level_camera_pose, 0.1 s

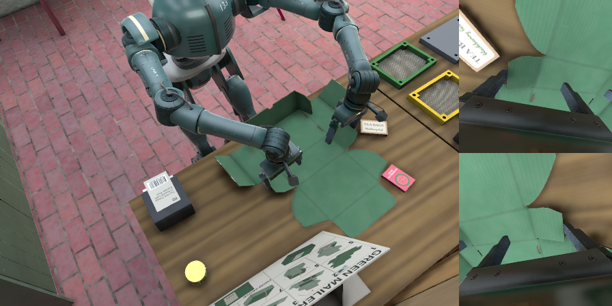R 79 910 498, 13 98 11, -81 18 -56, 110. L 280 911 641, -14 98 -10, -79 -17 -59, 110. Base. Camera 957, -8 84 54, 100 9 0
R520727375513598511419518444110 L570728410486598490421483441110 B500500500

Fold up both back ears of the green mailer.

R521722376526594520423533445100 L568722409473595481424467444098
